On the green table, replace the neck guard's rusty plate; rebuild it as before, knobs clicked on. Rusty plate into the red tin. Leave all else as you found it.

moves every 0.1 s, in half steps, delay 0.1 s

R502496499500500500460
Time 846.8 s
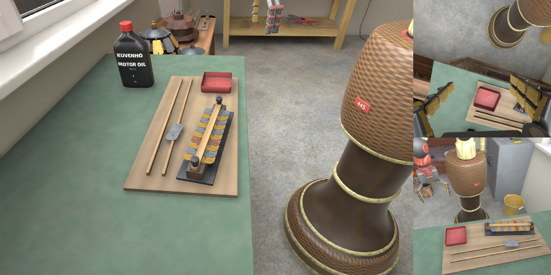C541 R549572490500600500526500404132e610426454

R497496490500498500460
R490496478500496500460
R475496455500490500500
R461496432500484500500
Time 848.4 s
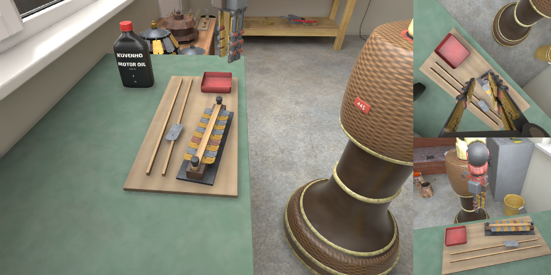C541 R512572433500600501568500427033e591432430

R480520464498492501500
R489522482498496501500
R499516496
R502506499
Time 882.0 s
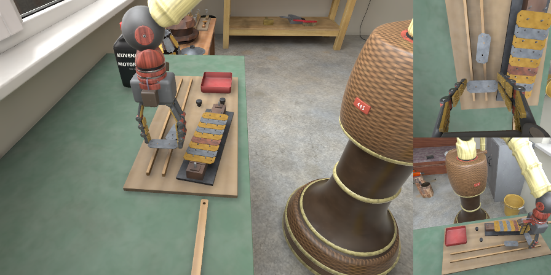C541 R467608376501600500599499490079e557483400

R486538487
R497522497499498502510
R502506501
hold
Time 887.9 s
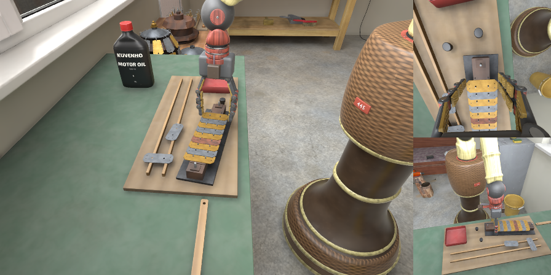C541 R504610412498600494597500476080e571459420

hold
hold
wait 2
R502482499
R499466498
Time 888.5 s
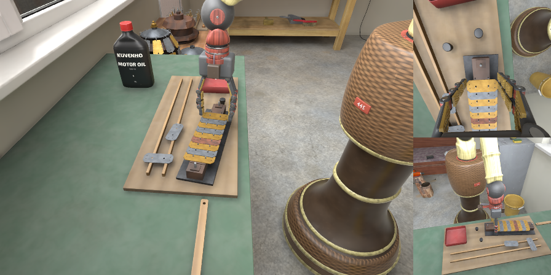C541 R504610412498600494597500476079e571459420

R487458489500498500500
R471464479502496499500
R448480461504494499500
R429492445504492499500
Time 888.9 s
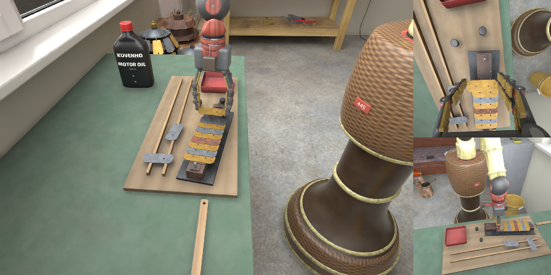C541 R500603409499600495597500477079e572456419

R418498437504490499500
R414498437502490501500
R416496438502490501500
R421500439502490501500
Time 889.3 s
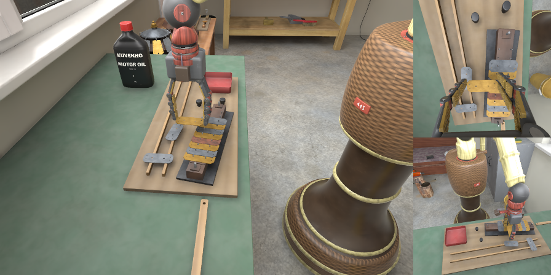C541 R483603396500600497599499484079e565465412

R427516445503490503500
R437534453503492503500
R456548467
R471550477501498502500
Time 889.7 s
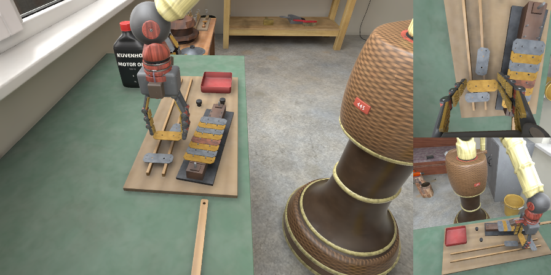C541 R469608385501600500599499490079e557480404

R487540491499498502500
R498522499499498502510
R503506503
hold
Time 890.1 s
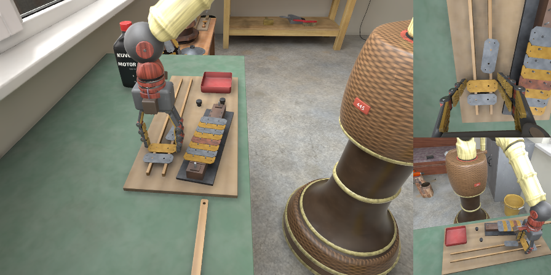C541 R466615383500600500600500491079e554490402

hold
hold
hold
hold
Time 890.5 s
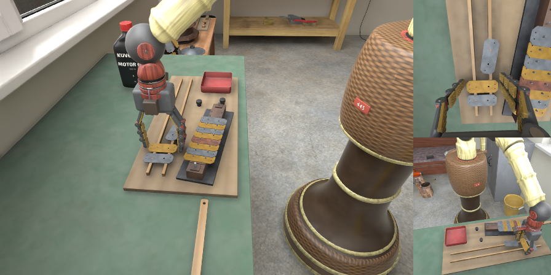C541 R466616383500600500600500491090e554491402

hold
hold
hold
R503496503
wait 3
R502478501
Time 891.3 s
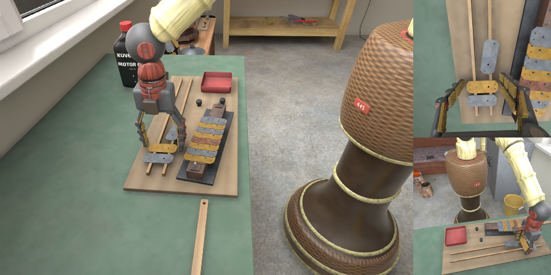C541 R466616383500600500600500491089e554490403

R507458504
R523436514498504501500
R545436527498506501500
R568450543496508501500
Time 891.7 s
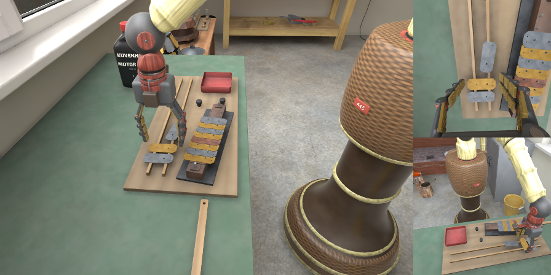C541 R468610384500600500600500490089e556484403

R588476557496510499500
R601494564496512499500
R598498562496512499500
R593498557496510499500
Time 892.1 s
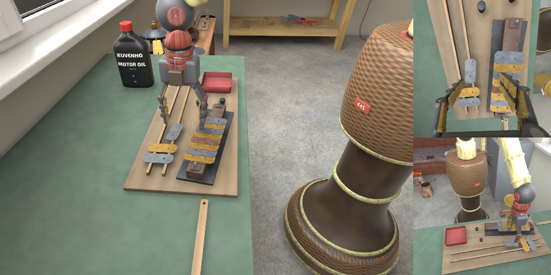C541 R484603394498600497599501483089e565466410

R583498552496508499500
R565500540498506499500
R545504527499506498500
R525510514
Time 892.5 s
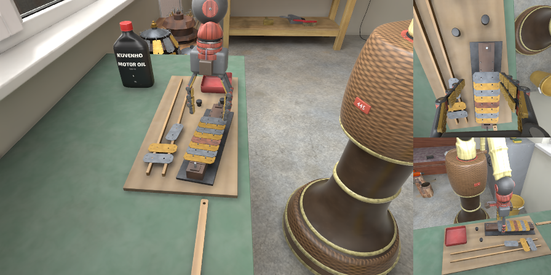C541 R500604405497600494597501477089e572456417

R510512506
R504510501
hold
Re484504500
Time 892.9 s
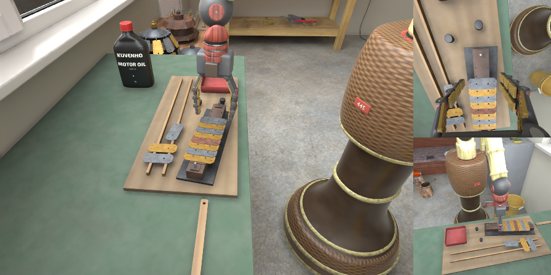C541 R503606407498600494597500476090e572457417

hold
hold
hold
hold
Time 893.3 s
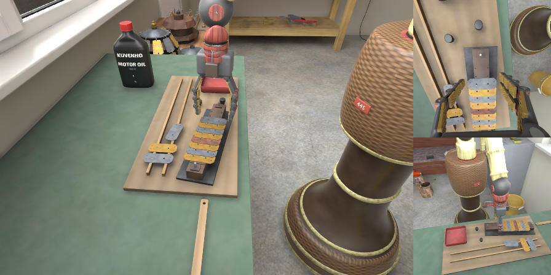C541 R503606407498600494597500476089e572456417

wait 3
R500508500
R500516500
R502518499
R502510499
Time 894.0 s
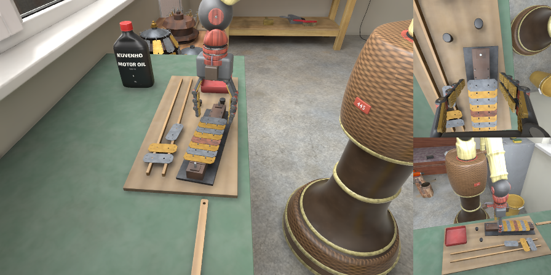C541 R503609407498600494597500476090e571458417

R502504499
hold
hold
R502496501500500500486
hold
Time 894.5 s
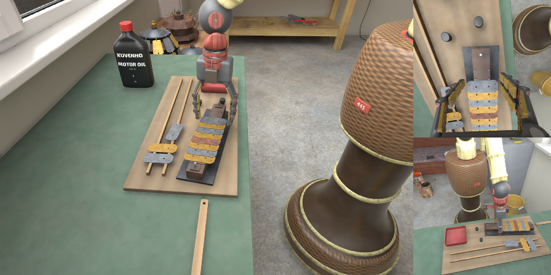C541 R503610406498600494597500476089e570459417

hold
hold
hold
hold
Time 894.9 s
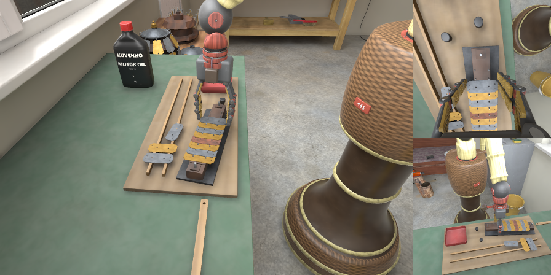C541 R503610407498600494597500476080e570459417

hold
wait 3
R502482499
R498466501
R485458506500498500500
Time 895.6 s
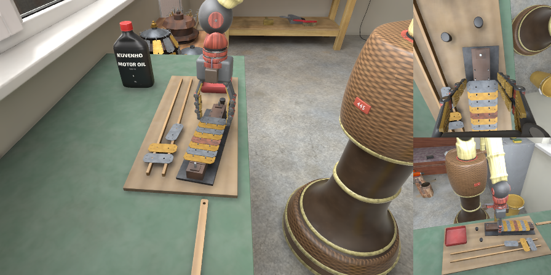C541 R503610407498600494597500476079e570459417

R471464514502496499500
R444478524502492499500
R421490530504490499500
R408500536504488499500
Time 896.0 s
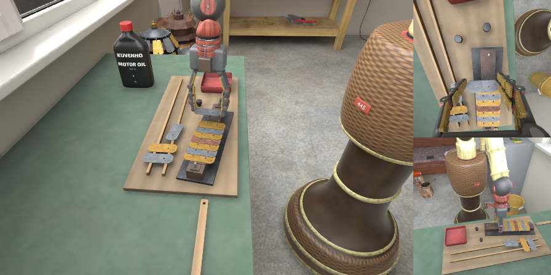C541 R497603409499600495598500479079e570458418

R407506538504488501500
R418520535504488501500
R431536529505490503500
R450548520505494503500
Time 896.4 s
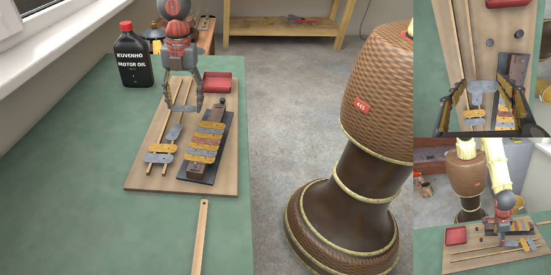C541 R478605416501600498599499487079e560470421

R466548513503496503500
R483536507
R496520501501498502510
R502506499
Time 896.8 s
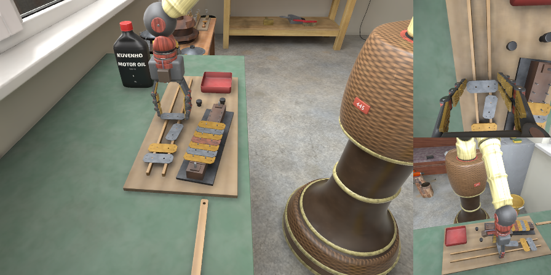C541 R469615419501600500600499491079e555483422

hold
hold
R501496498
hold
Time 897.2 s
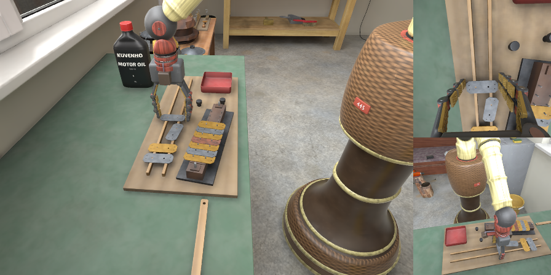C541 R469616419500600500600500491089e554484422

hold
hold
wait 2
R504482499
R507464496
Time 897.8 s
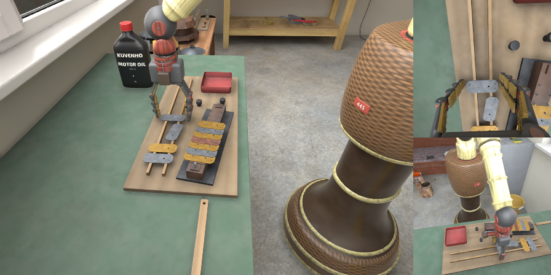C541 R469616419500600500600500491089e555484422

R522442488498504501500
R544436478498506501500
R565446463496508501500
R582468452496510501500
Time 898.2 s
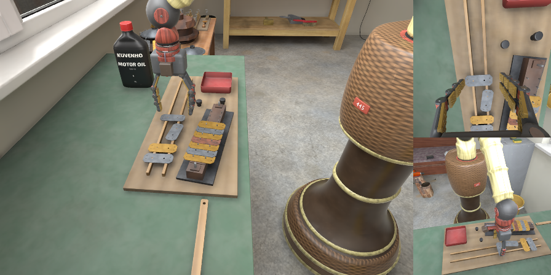C541 R473607417499600499599500489089e558474421

R589488448496512499500
R588496449496512499500
R579498455496510499500
R568498462496508499500
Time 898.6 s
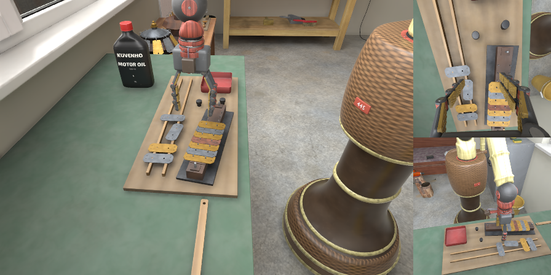C541 R490603407498600496598501481089e567461417

R551500474496506499500
R535506482498504499500
R517512493
R506512498
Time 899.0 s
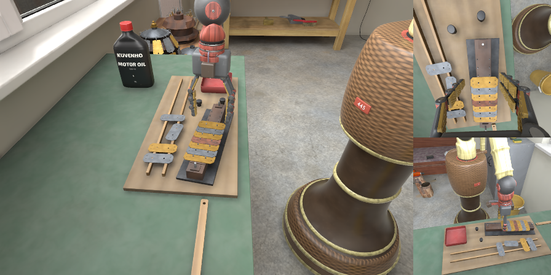C541 R501604401498600494597501476089e572456414

R502508501
hold
hold
hold
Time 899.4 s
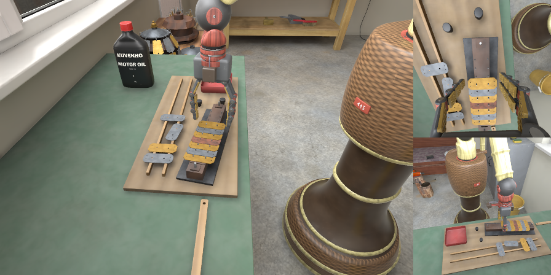C541 R501607401498600494597500476089e571458414

hold
R502506501
R502516501
R502518501
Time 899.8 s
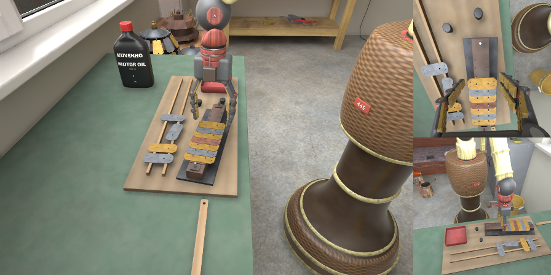C541 R501607401498600494597500476089e571458414

R500510500
hold
R502500501
R502498501500500500486
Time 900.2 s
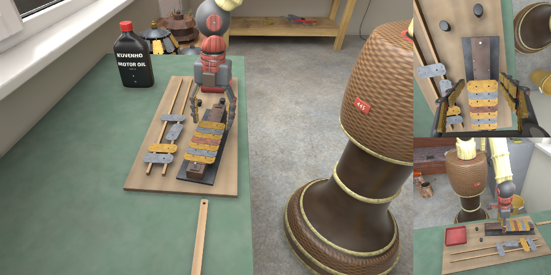C541 R501610401498600494597500476089e570460414

hold
hold
hold
hold
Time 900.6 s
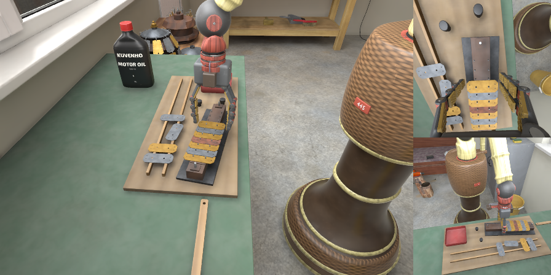C541 R501610401498600494597500476089e570460414

hold
hold
hold
hold
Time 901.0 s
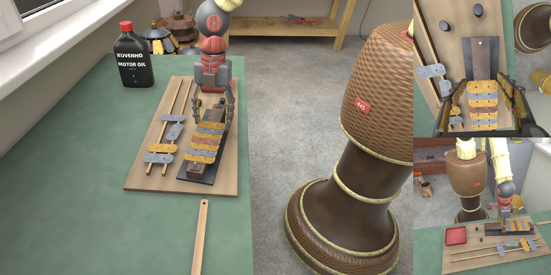C541 R501610401498600494597500476079e570460414

hold
R502480501
R499464504
R484458517500498500500
R468466534502496499500
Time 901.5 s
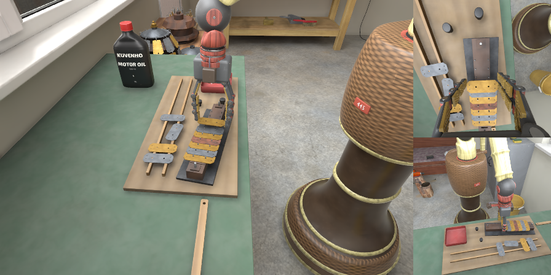C541 R501606401498600494597500476079e571458414

R444480553502492499500
R429490565504490499500
R423500575504490499500
R423502575504490501500
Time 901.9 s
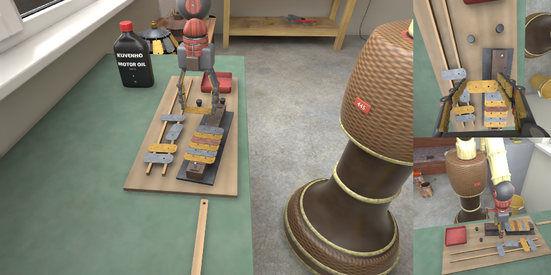C541 R489603412500600496598499482079e567461419

R428516572505490503500
R437532563505490503500
R451548547504492501500
R463550533
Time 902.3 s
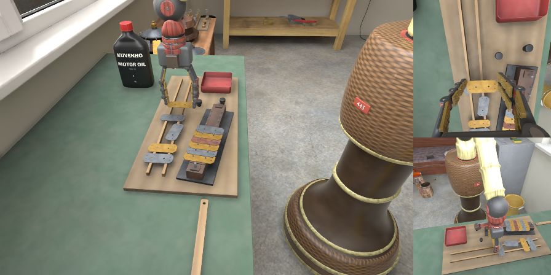C541 R474608426500600498599499489079e559473426

R482540517502498501500
R495524505503498503510
hold
R505500496501500502500
